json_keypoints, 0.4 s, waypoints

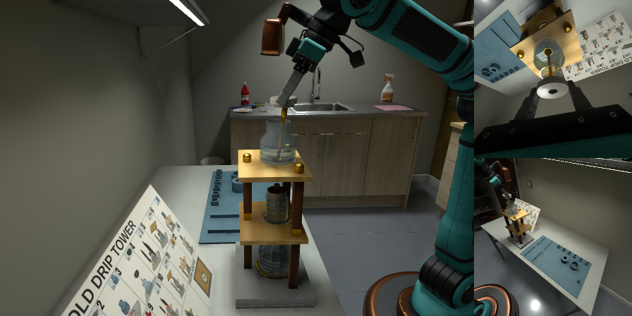R 618 276 477, 49 -2 -87, 5 100 0, 55. Camera 586 912 562, 20 -92 -33, -98 -21 -2
{"arm": {"points": [559.2, 278.2, 581.5, 616.6, 238.0, 477.1, 620.2, 313.1, 477.2]}}

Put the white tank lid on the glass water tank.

{"arm": {"points": [561.9, 277.8, 570.2, 619.7, 239.0, 466.1, 623.1, 310.9, 466.0]}}
